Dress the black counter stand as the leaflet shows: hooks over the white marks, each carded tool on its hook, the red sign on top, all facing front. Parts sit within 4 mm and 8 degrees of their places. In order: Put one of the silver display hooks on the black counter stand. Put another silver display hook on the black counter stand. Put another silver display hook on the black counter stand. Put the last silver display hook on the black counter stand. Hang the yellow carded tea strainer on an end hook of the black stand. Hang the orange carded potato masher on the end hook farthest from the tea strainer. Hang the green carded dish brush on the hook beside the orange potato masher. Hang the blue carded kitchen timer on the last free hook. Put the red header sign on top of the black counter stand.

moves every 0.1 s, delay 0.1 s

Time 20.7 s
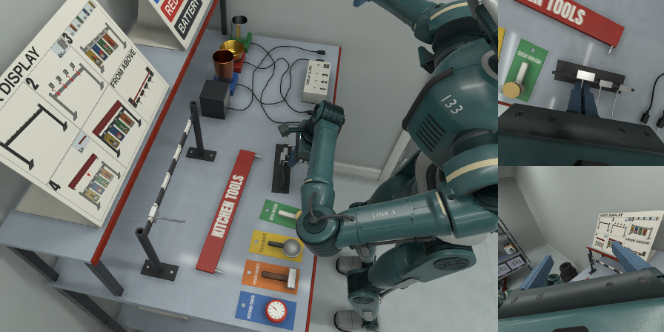C555 R540597421424507435435500576110e584644513 L528721410467594503510500599003e537673334

L458478479499502499500
L455478477
L453478476499502500500
L454479476
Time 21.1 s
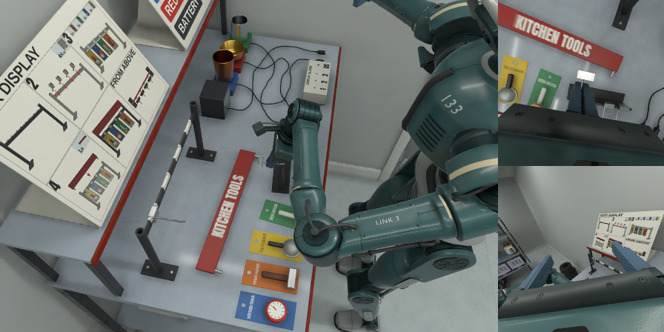C555 R540597421424507435435500576110e584644513 L513712402468595503512501599003e536667327

L455479476500502500500
L454478475
L455478474500502500500
L455477473500502500500
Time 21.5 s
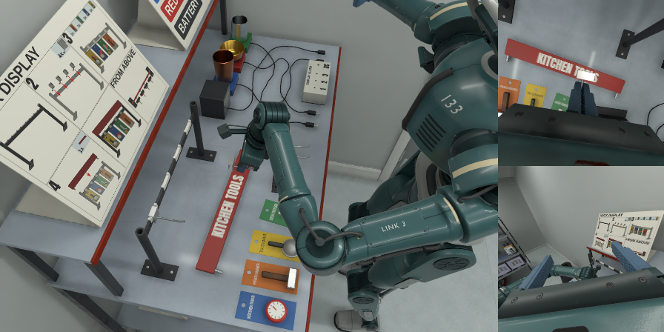C555 R540597421424507435435500576110e584644513 L494703392469595504515501599003e534660320

L456477473
L457477473500501500500
L460479475501502500500
L465481478
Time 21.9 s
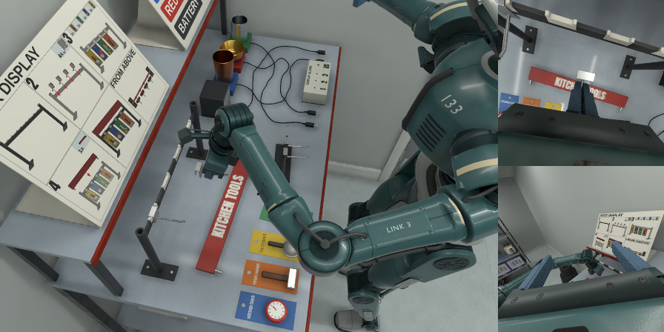C555 R540597421424507435435500576110e584644513 L475693381470595505517500598003e534654317

L472485481500501501500
L481489487
L488494492
L494497497
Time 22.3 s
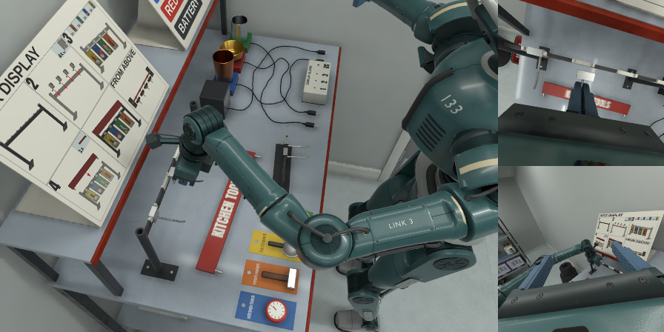C555 R540597421424507435435500576110e584644513 L463686372469595507519499598003e533649319

hold
hold
hold
L498502500500501500500
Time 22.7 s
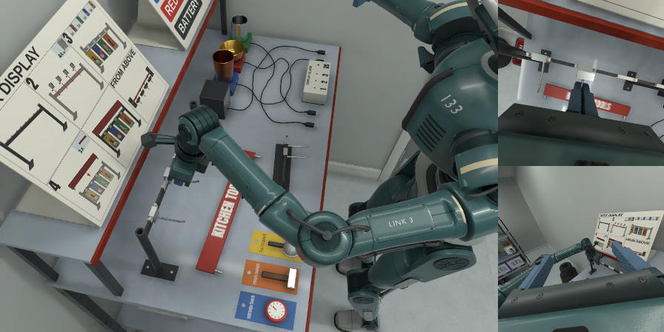C555 R540597421424507435435500576110e584644513 L462686372469595507519500598003e533649319

L496505500
L494508501
L493509501
L495510501
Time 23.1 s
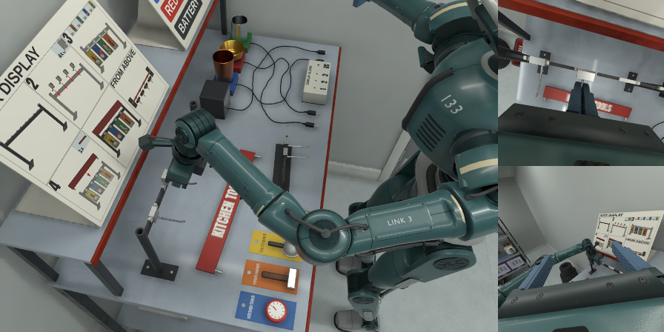C555 R540597421424507435435500576110e584644513 L460688372469595507520499598003e532649320

L497511501
L499511500
L499511500
L500509500
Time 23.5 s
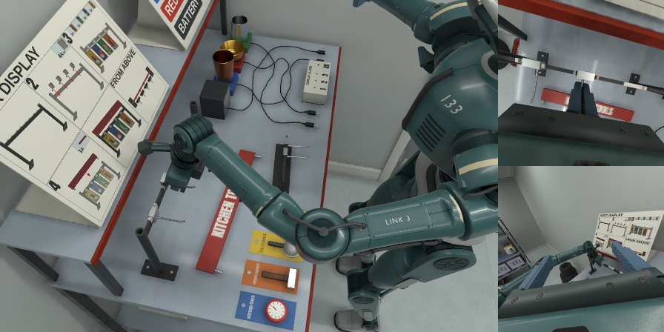C555 R540597421424507435435500576110e584644513 L458693372469595507520499598003e532651322

L500507500
hold
hold
hold
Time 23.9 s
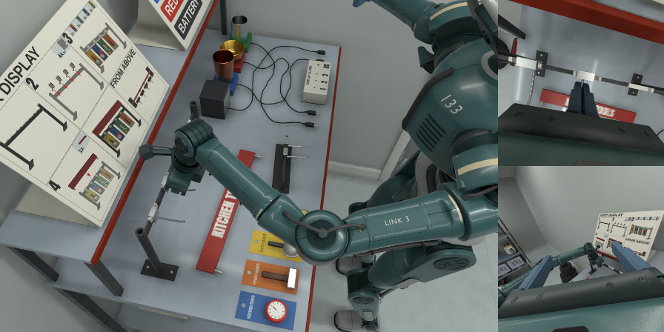C555 R540597421424507435435500576110e584644513 L458695372469595507520500598003e533652322

L500500500500500500519
hold
hold
hold
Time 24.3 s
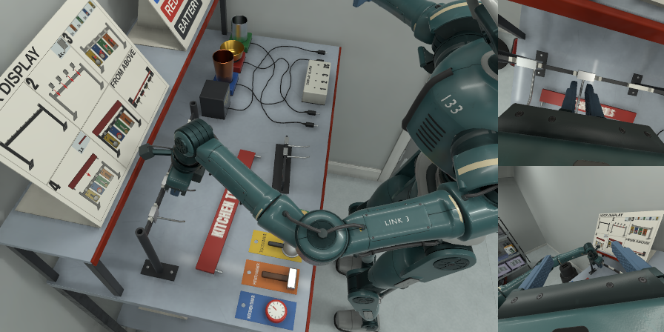C555 R540597421424507435435500576110e584644513 L458695372469595507520500598021e533652322

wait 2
L501498500
L503495500
L506491500
L509488499
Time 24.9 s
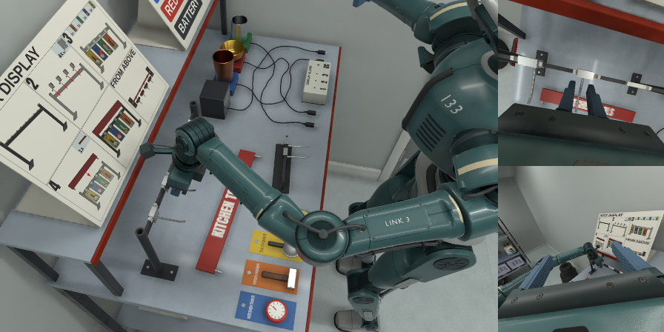C555 R540597421424507435435500576110e584644513 L459694372469595507520500598022e533652321

L514487502
L520489508
L526496516500499499500
L531504523
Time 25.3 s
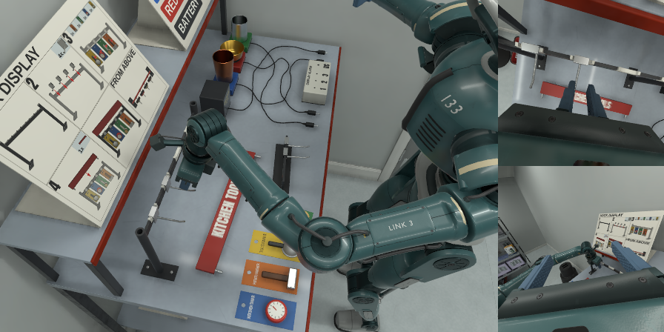C555 R540597421424507435435500576110e584644513 L466689374469595507520500598022e533651317

L536512529499499500500
L539517531499498500500
L540518532500498500500
L540519531500498500500
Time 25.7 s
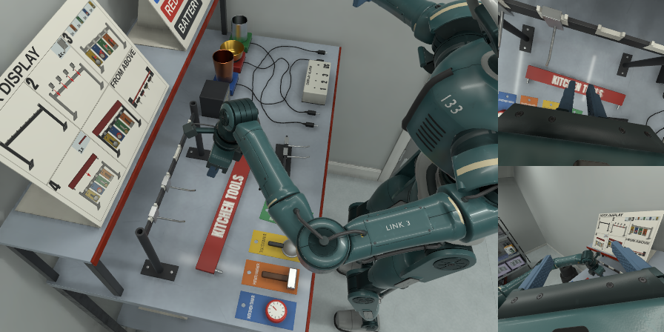C555 R540597421424507435435500576110e584644513 L481695386469595505517500598022e533654319

L541519531500498500500
L540519530
L541519530500499500500
L542519529500498500500
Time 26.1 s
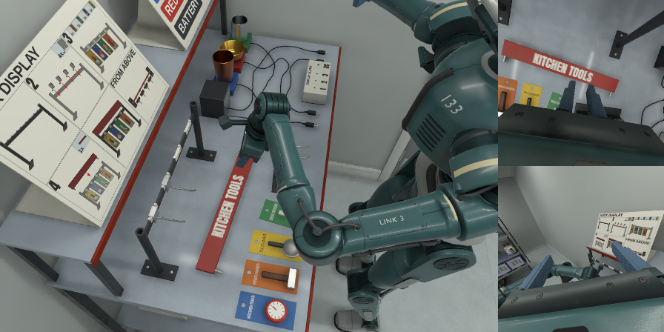C555 R540597421424507435435500576110e584644513 L498703399468595504515501599022e533660325

L543519529500498500500
L542519528501498500500
L542519527501498501500
L541518526
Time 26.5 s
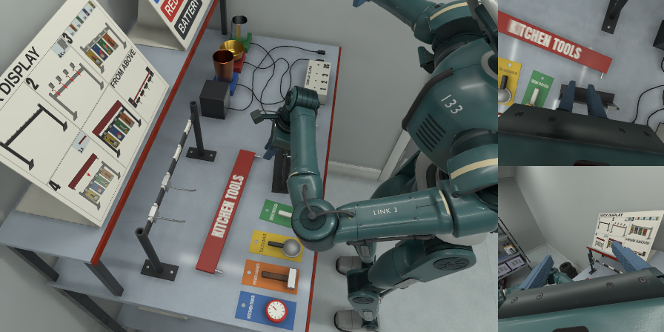C555 R540597421424507435435500576110e584644513 L516711412468595504512500599022e535666334

L538516523500499500500
L532514519500499500500
L524511514501499501500
L516507510
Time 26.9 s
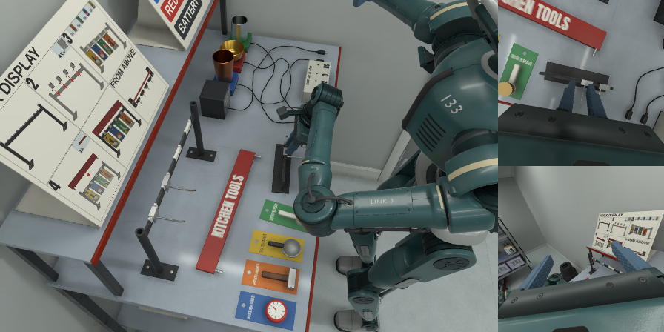C555 R540597421424507435435500576110e584644513 L531718421467594503510501599022e537671345

L508503505
L503502502
hold
L500500500
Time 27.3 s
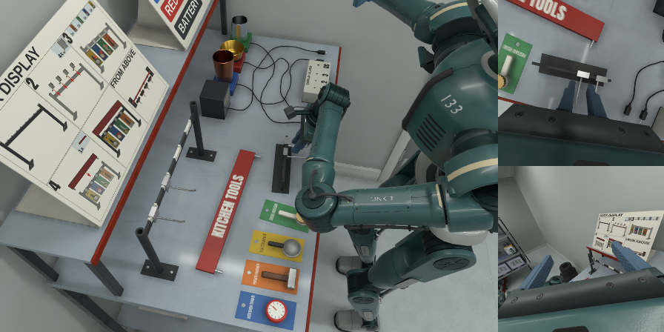C555 R540597421424507435435500576110e584644513 L534719423466594503510500600022e539673348

hold
L500501500
L499504500
L499510500
L499515500
L499519500
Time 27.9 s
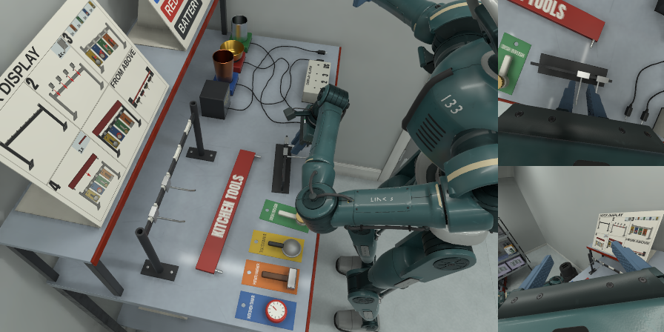C555 R540597421424507435435500576110e584644513 L534721423466594503510500600022e539674348

L499521500
L499519500500501500500
L500515500
L500511500
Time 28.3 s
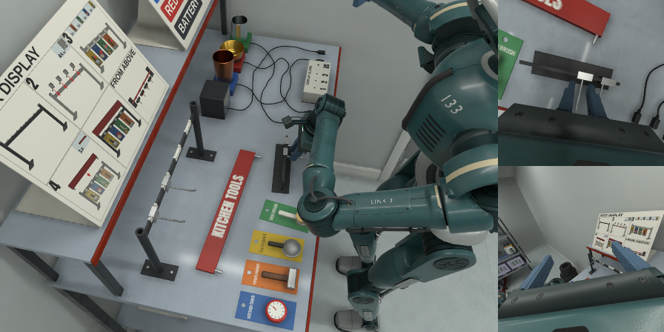C555 R540597421424507435435500576110e584644513 L534729423466594503510500599022e541677348

L500507500
hold
hold
L500500500500500500478
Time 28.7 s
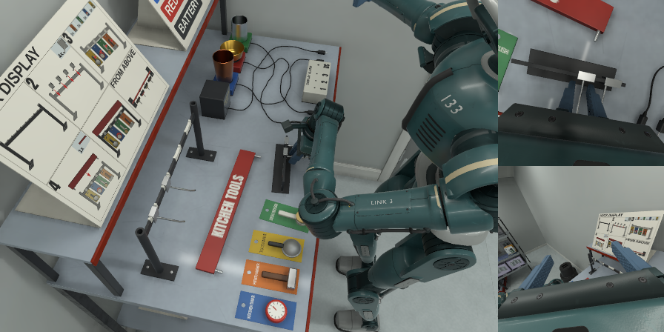C555 R540597421424507435435500576110e584644513 L534733423466594504511500599022e541679347

hold
hold
hold
hold
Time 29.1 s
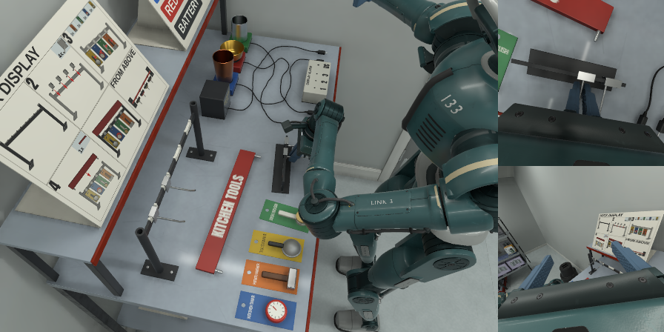C555 R540597421424507435435500576110e584644513 L534733423466594504511500599004e541679347

hold
hold
L500498500
L500496500
L500491500
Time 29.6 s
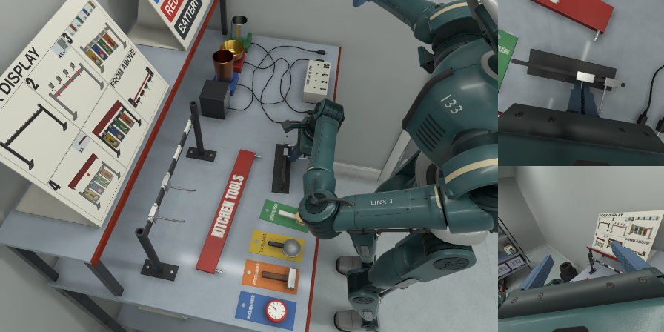C555 R540597421424507435435500576110e584644513 L534732423466594504511500599003e541678347

L500487500
L498482499
L494479498
L486477495
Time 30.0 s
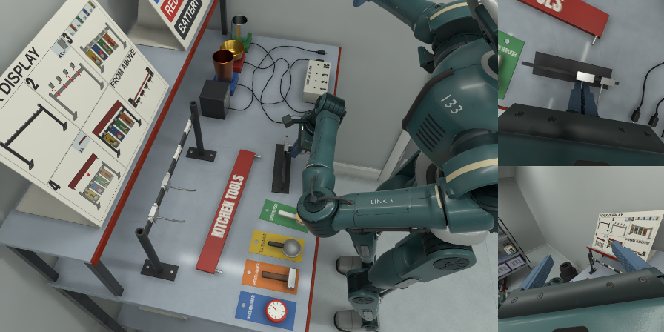C555 R540597421424507435435500576110e584644513 L534726422467594504511500599003e540676347

L476476492499500500500
L468477488499501499500
L461477486
L457477483500502500500
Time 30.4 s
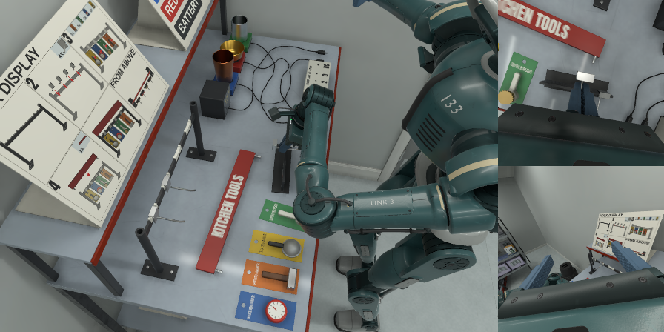C555 R540597421424507435435500576110e584644513 L520715418467594503512500599003e536669342

L456478482
L456478482500502500500
L455477482
L456477481500502499500
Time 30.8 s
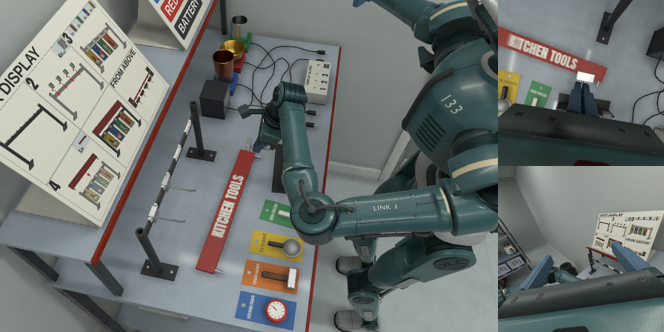C555 R540597421424507435435500576110e584644513 L504706411468595504514500599003e534663337

L457478481
L456477480500501500500
L456477479500502501500
L458478480
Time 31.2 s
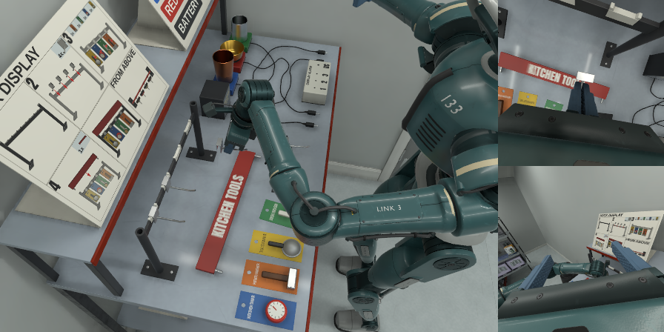C555 R540597421424507435435500576110e584644513 L486697403469595505516500599003e532656333

L461479480500502500500
L466481483
L473485486500501501500
L482489490500501501500
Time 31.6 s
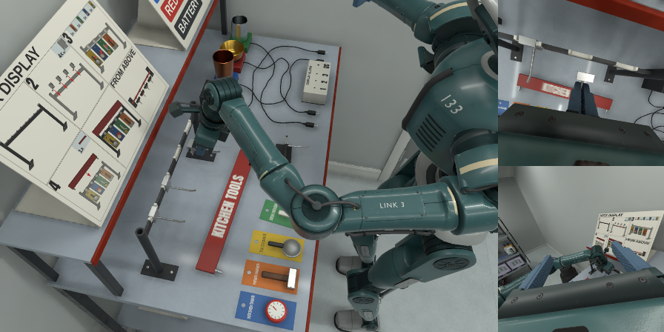C555 R540597421424507435435500576110e584644513 L470688395469595507519499598003e531650333

L489493494
L495497497
hold
hold
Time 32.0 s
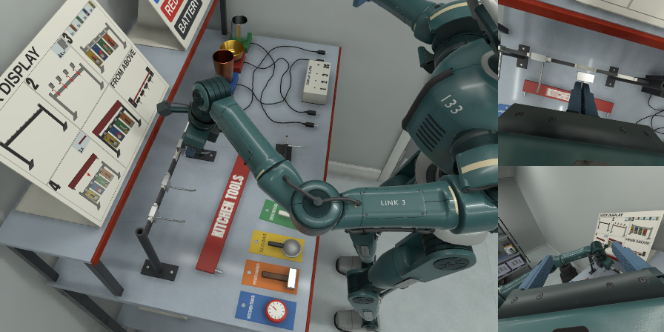C555 R540597421424507435435500576110e584644513 L466686393468595507520500598003e531648333

hold
L498502501
L496504502
L494506503
L493508503500501500500
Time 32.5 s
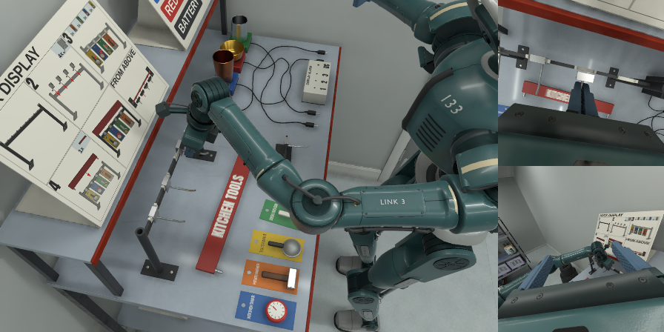C555 R540597421424507435435500576110e584644513 L465687393468595507520500598003e531648334

L493508503
L494508502
L497509501
L499510500
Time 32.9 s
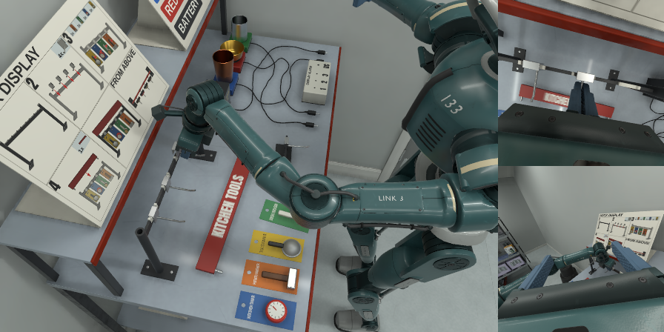C555 R540597421424507435435500576110e584644513 L462690394469595507521500598003e531649337

L500510500
L500510500
L500508500
L500505500
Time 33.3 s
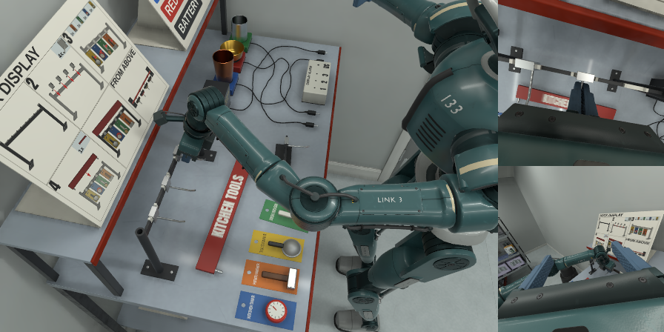C555 R540597421424507435435500576110e584644513 L462695394469595507521500598003e531651337

hold
L500501500
hold
hold
L500500500500500500519
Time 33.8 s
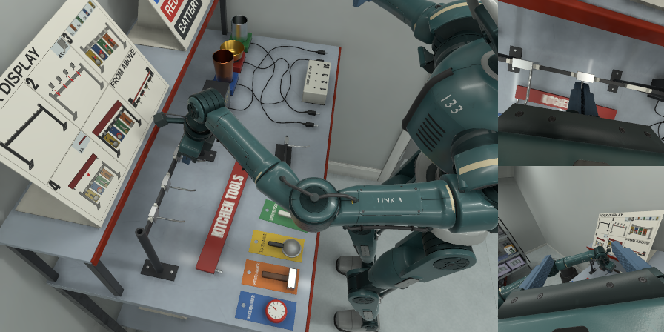C555 R540597421424507435435500576110e584644513 L462696394468595507521500598003e531651337

hold
hold
hold
hold
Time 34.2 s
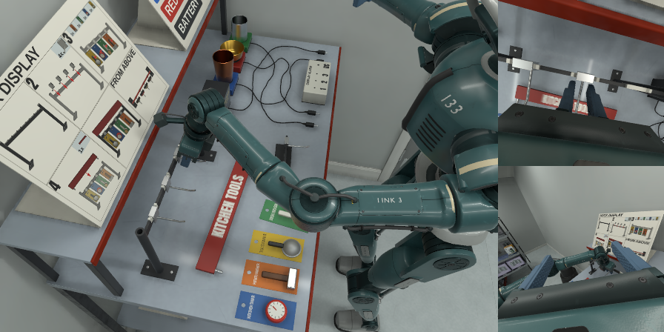C555 R540597421424507435435500576110e584644513 L462696394468595507520500598022e531651337

hold
L501499500
L502496500
L505491499
L510487499
L516487502
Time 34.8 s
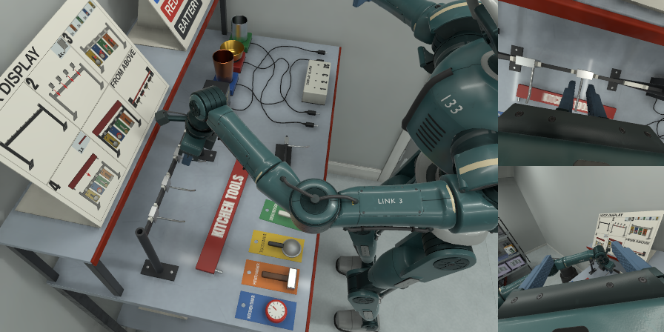C555 R540597421424507435435500576110e584644513 L464693394468595507521500598022e531651336

L521490507500499500500
L528497514
L534507521500499500500
L539515526500498500500
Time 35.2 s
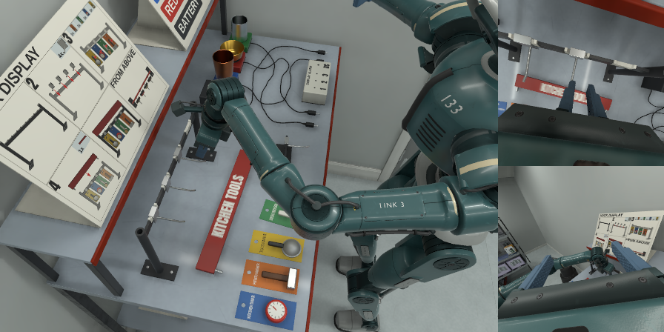C555 R540597421424507435435500576110e584644513 L474690398468594507520500598022e531650333

L543519528
L543521527499498500500
L543521527
L543521527500498500500
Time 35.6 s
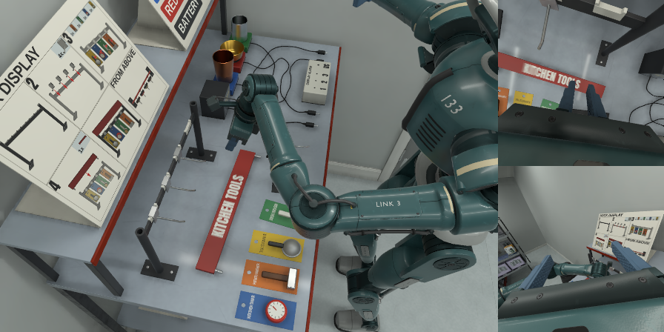C555 R540597421424507435435500576110e584644513 L492698410467594505517501599022e532655336

L544522526
L545522525500498500500
L546522525500498500500
L546522525501498501500
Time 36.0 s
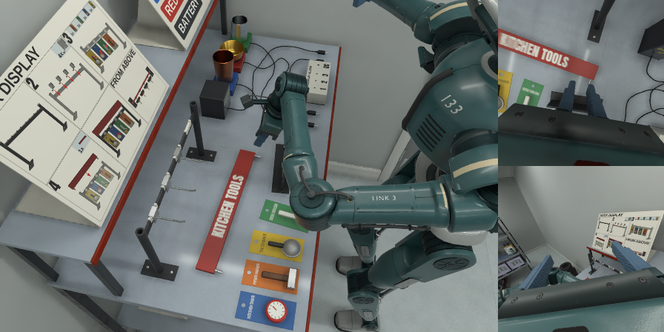C555 R540597421424507435435500576110e584644513 L510708420467594504514501599022e534662343

L545521523
L540519520500499500500
L535516517500498500500
L526512513
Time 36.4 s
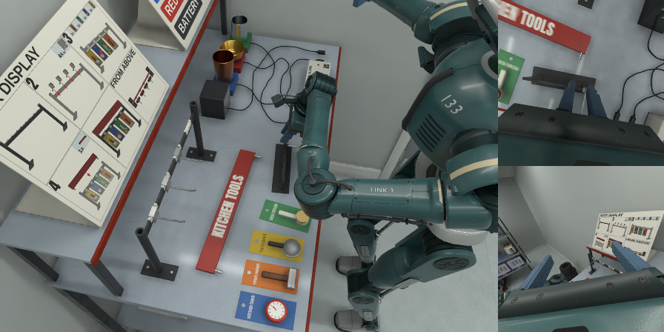C555 R540597421424507435435500576110e584644513 L528716430466594504512501599022e538668353

L518508509
L510504505501500500500
L504502501
L501501500500500500500
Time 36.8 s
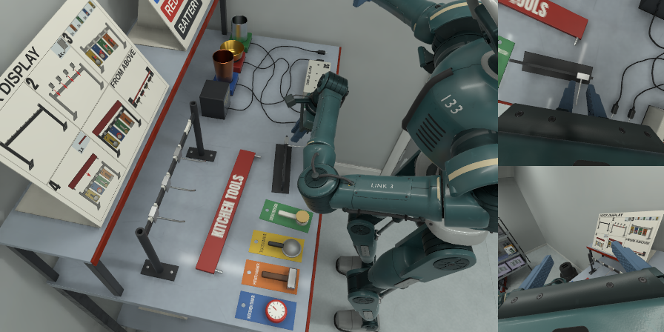C555 R540597421424507435435500576110e584644513 L535719433466594504511500599022e540671358

hold
hold
L500502500
L500506500
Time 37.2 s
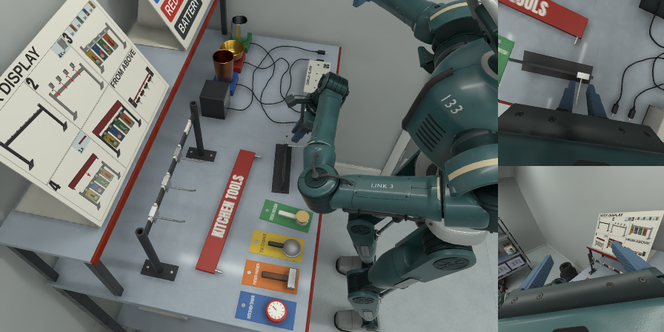C555 R540597421424507435435500576110e584644513 L535720433466594504511500599022e540671358

L500512500
L500516500
L500519500
L500519500
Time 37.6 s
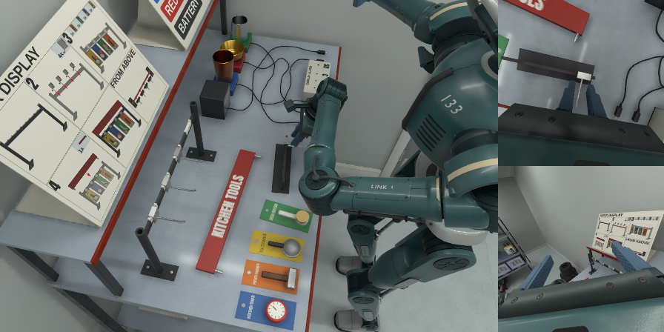C555 R540597421424507435435500576110e584644513 L535725433466594503511500599022e541673358

L500516500
L501512500
L500508500
L500505500
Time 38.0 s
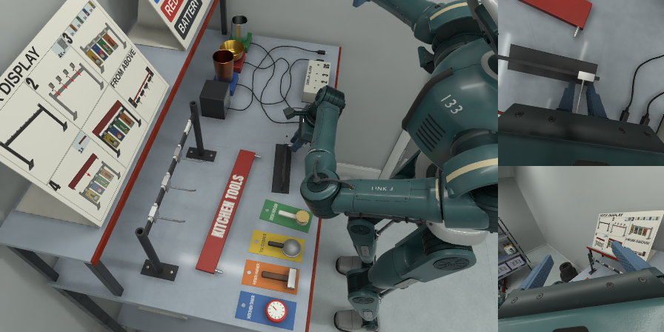C555 R540597421424507435435500576110e584644513 L535732433466594503511500599022e543676358

hold
hold
L500500500500500500478
hold
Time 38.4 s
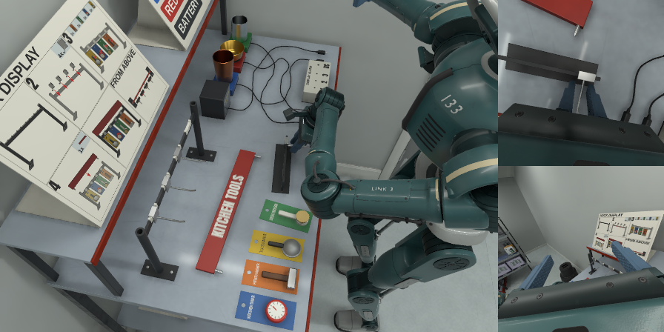C555 R540597421424507435435500576110e584644513 L535732433466594503511500599021e543676358

hold
hold
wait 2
L500499500
L500498500
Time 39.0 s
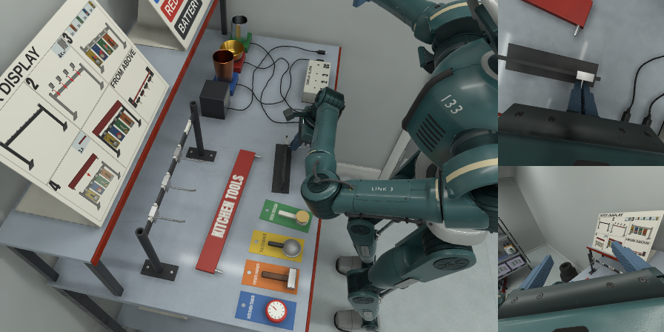C555 R540597421424507435435500576110e584644513 L535732433466594503511500599003e543676358

L500495500
L500491500
L499486500
L497481499
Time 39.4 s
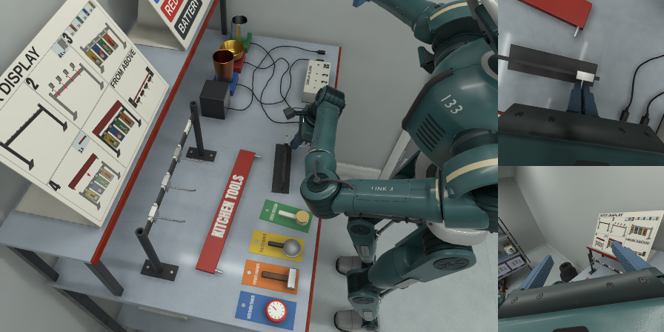C555 R540597421424507435435500576110e584644513 L535730433466594504511500599003e542676358

L492477499
L482475497
L473475494499501500500
L463475491499502499500
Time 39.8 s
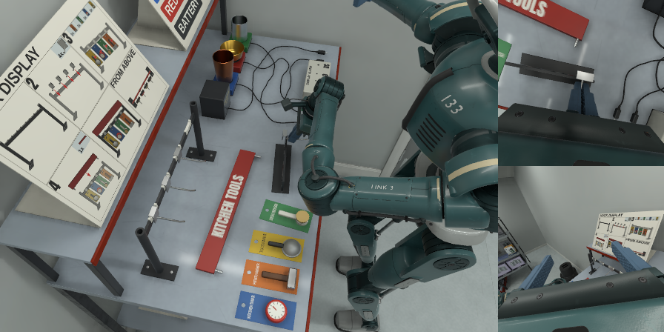C555 R540597421424507435435500576110e584644513 L532721432466594504511500599003e540671357

L456474489
L453475489500502499500
L452475488
L452475487500502500500
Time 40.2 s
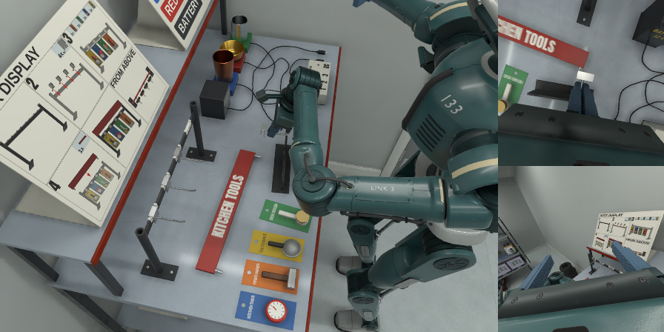C555 R540597421424507435435500576110e584644513 L512709428467594504514501599003e535661351

L453475487500502500500
L454476486500502500500
L453475485
L455476484500502500500
